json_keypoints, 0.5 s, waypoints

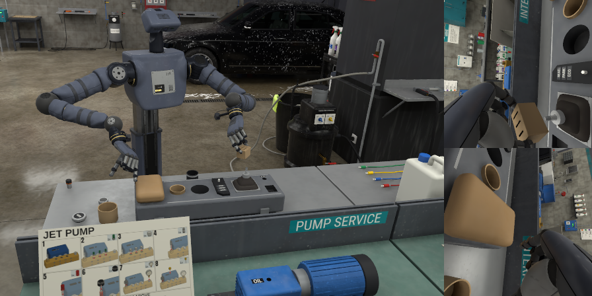R 503 -372 195, 34 -48 -81, 83 56 2, 67, tips 15 -9 124, 15 102 125, 7 44 74, -10 40 66, -21 40 59. L 655 97 273, 51 28 -81, -49 87 0, 34, tips 14 -12 124, 15 -78 125, 6 -45 63, -10 -43 55, -22 -42 51. Base. Camera 1794 -837 914, -74 54 -40, 57 82 4
{"right": {"points": [461.6, -315.1, 292.3, 466.7, -396.8, 194.4, 538.5, -348.0, 195.9], "thumb": [15.1, -9.0, 123.8], "index": [14.8, 101.7, 125.0], "middle": [6.6, 43.9, 74.3], "ring": [-9.9, 40.0, 66.1], "little": [-21.2, 39.6, 59.1]}, "left": {"points": [593.0, 63.4, 370.1, 641.7, 120.9, 272.9, 668.0, 73.8, 273.2], "thumb": [14.0, -12.4, 124.5], "index": [14.5, -77.7, 125.2], "middle": [6.0, -45.0, 63.0], "ring": [-10.2, -43.4, 55.5], "little": [-21.8, -41.6, 50.6]}, "base": [0.0, 0.0, 0.000]}

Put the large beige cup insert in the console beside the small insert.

{"right": {"points": [456.5, -371.0, 196.9, 437.6, -449.4, 98.0, 519.6, -421.4, 98.1], "thumb": [14.4, -9.6, 124.4], "index": [14.8, 102.9, 124.9], "middle": [6.6, 44.0, 73.6], "ring": [-9.9, 39.9, 66.1], "little": [-20.9, 39.6, 59.2]}, "left": {"points": [715.1, 108.6, 300.4, 734.1, 179.8, 203.7, 767.5, 160.4, 203.7], "thumb": [16.2, -39.5, 119.4], "index": [17.6, -50.6, 119.0], "ring": [-10.5, -42.8, 55.7], "little": [-21.4, -41.6, 50.7]}}
